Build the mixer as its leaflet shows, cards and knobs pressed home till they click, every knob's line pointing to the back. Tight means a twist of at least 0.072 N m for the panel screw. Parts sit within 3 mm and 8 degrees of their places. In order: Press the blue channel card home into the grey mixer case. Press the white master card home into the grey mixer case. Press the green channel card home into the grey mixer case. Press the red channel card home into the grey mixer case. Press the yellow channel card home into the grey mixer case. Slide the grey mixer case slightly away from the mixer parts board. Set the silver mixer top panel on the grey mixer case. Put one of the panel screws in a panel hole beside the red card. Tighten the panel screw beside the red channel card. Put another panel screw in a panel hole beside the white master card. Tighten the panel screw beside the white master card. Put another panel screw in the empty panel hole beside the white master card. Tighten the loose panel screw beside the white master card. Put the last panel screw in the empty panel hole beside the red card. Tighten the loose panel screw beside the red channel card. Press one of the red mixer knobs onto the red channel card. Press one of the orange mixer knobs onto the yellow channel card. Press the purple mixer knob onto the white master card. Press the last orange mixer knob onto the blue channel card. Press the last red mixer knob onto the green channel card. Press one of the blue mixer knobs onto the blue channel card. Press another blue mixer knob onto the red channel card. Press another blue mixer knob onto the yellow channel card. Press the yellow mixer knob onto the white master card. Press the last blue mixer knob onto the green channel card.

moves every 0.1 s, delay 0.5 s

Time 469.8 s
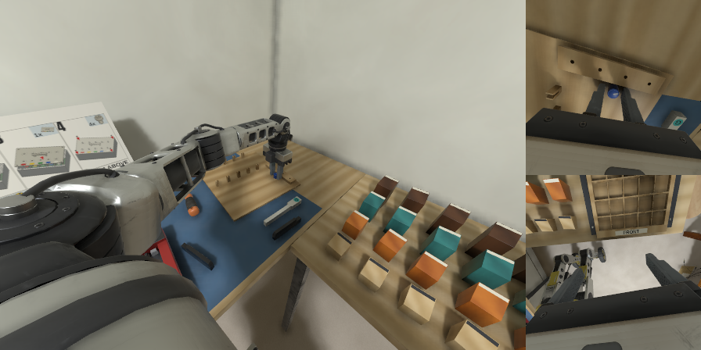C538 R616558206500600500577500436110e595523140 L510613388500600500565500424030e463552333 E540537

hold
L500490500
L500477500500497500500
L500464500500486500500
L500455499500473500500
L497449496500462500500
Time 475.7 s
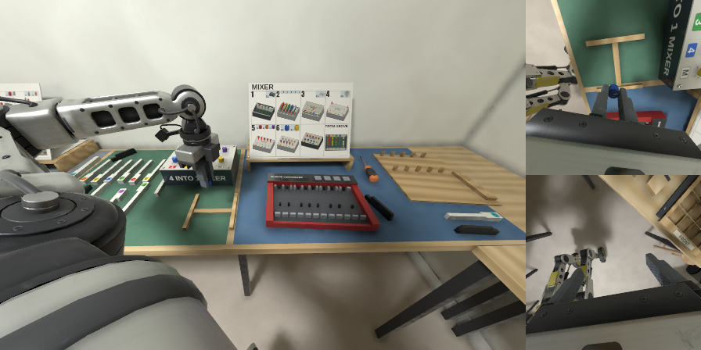C538 R616558206500600500577500436110e596523140 L457583344500600499532501595018e396531305 E540537

L481500540
L488500526501501501500
L494500513
hold
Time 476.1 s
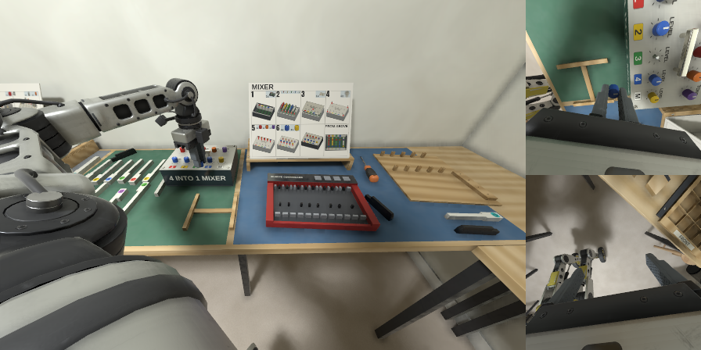C538 R616558206500600500577500436110e596523140 L444584369501600499534501594018e401535311 E540537

hold
hold
hold
hold
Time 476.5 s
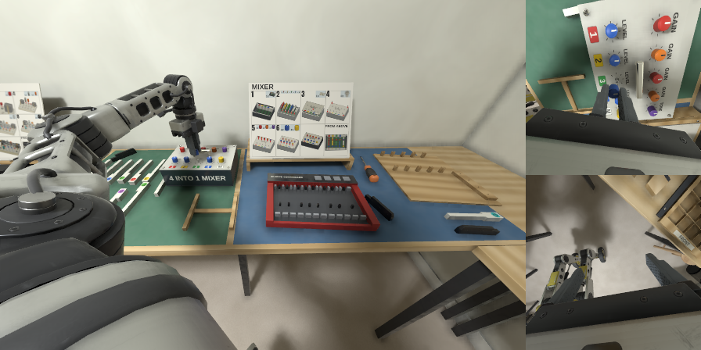C538 R616558206500600500577500436110e596523140 L435584386500600499534501594018e411540320 E540537

L501500500
L501500501
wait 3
L501510499500498500500
L501520498500495500500
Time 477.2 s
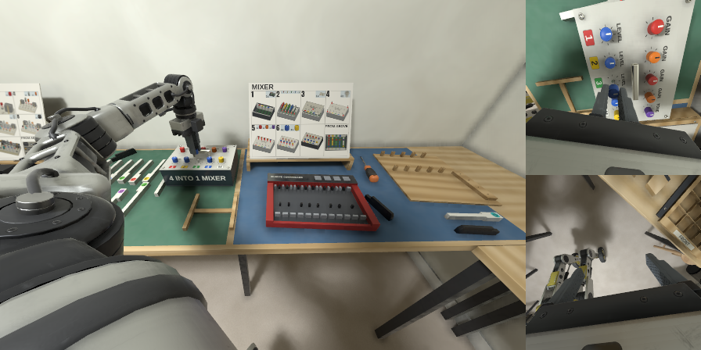C538 R616558206500600500577500436110e596523140 L435584387500600500534500594018e411540320 E540537

L500523498
L500520500
L501517500
L501515500
L500514500500500500500
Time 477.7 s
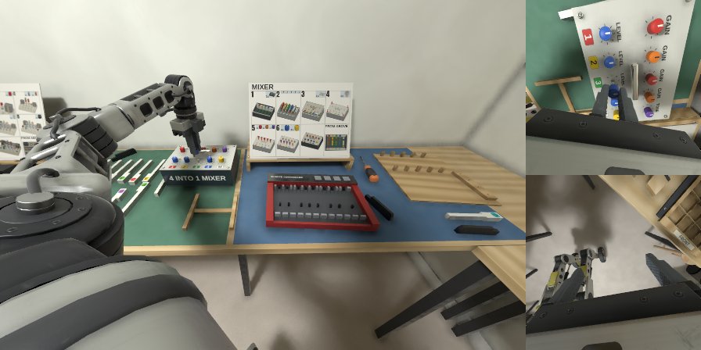C538 R616558206500600500577500436110e596523140 L435585387500600500533500594018e411541320 E540537

hold
hold
L499506500
L499499500
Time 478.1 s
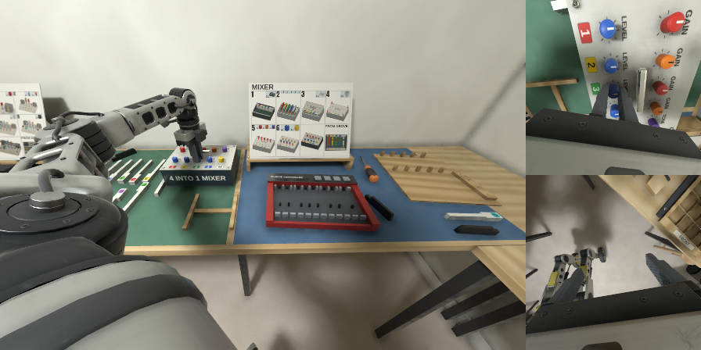C538 R616558206500600500577500436110e596523140 L436593387500600500530500595018e410542320 E540537

L500498500
L500498500500500500511
hold
hold
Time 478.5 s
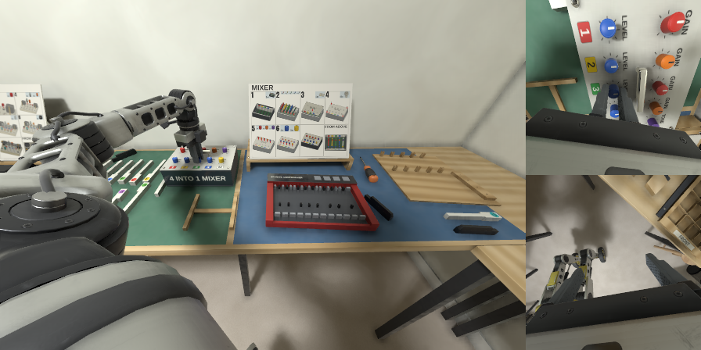C537 R616558206500600500577500436110e595523141 L436593387500600501530499596018e410542320 E540537

hold
L500498500
L500487500
L500473500500500500540
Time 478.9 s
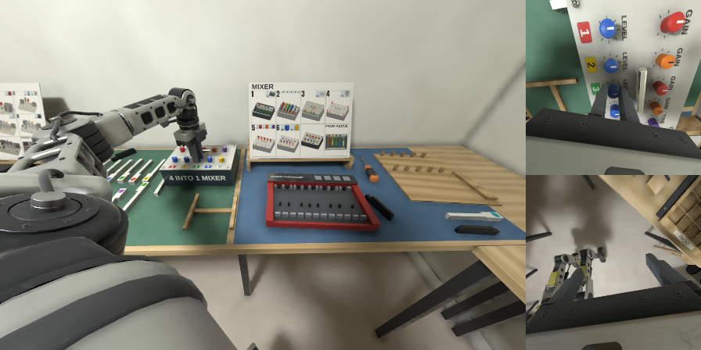C538 R616558206500600500577500436110e596523140 L436593387500600500530499595030e410541319 E540537

L501460500500500500540
L501454500500500500540
L501460499499500500540
L500471499499500500533e506494505
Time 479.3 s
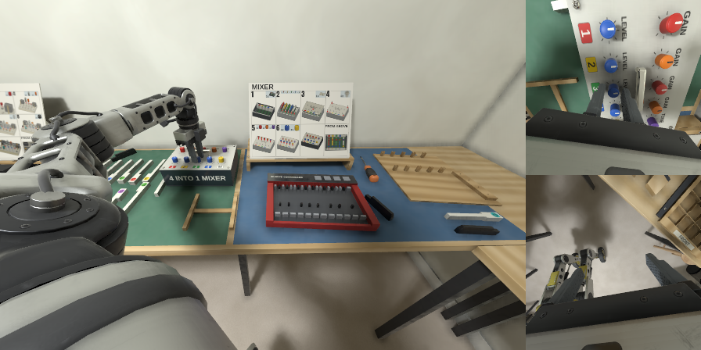C538 R616558206500600500577500436110e596523140 L436590387500600500530500595029e410541319 E540537

L500485500e503494503
hold
hold
hold
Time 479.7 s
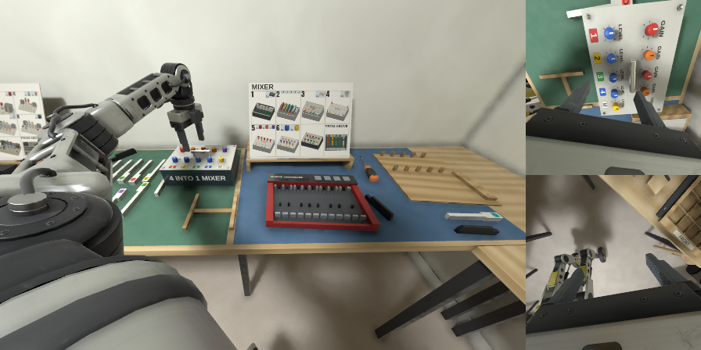C538 R616558206500600500577500436110e596523140 L436573387501600500530500595107e413539322 E540537

hold
hold
hold
hold
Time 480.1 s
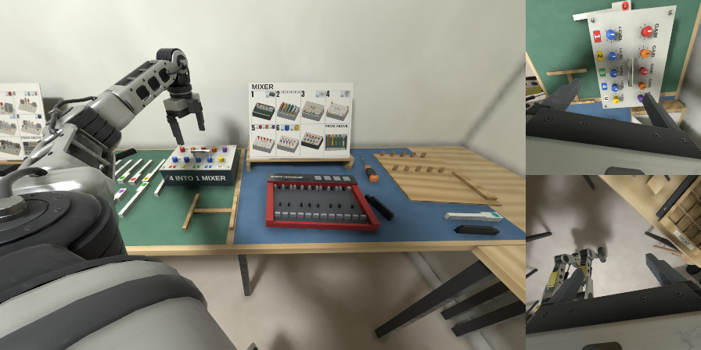C538 R616558206500600500577500436110e596523140 L436569387501600500530500595110e414537322 E540537

hold
hold
hold
hold
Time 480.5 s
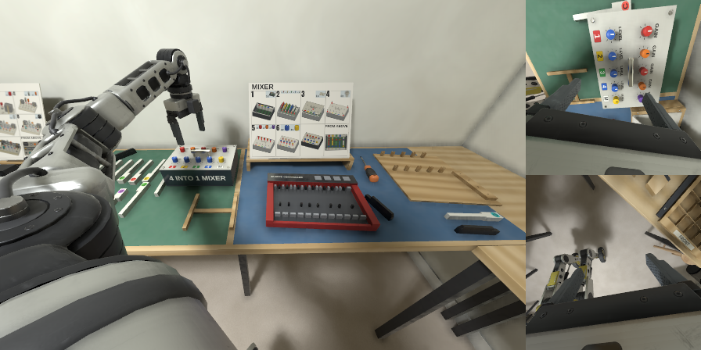C538 R616558206500600500577500436110e596523140 L436569387500600500530500595110e414537322 E540537

hold
hold
hold
hold
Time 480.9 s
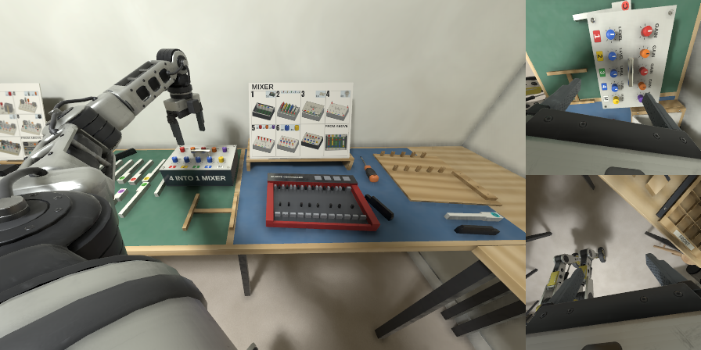C538 R616558206500600500577500436110e596523140 L436569387500600500530500595110e414537322 E540537

done
